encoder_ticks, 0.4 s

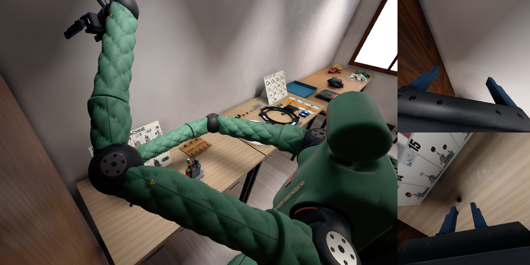R joints 78 12 -87 80 -102 88 -58, 830 134 90, -1 0 -100, -81 -58 1, 32. L joints 109 18 -67 71 42 -90 37, 1007 80 788, 87 18 -47, 7 -97 -24, 110. Torso joints 747. Base. Camera 297 570 950, 33 -73 -60, -89 -46 6
2939,2181,1056,2956,891,3052,1392,32,3285,2257,1289,2857,2528,1025,2471,110,747,0,0,2048

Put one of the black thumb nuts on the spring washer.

2915,2154,1036,2904,872,3015,1322,32,3286,2257,1289,2857,2528,1024,2471,110,747,0,0,2048
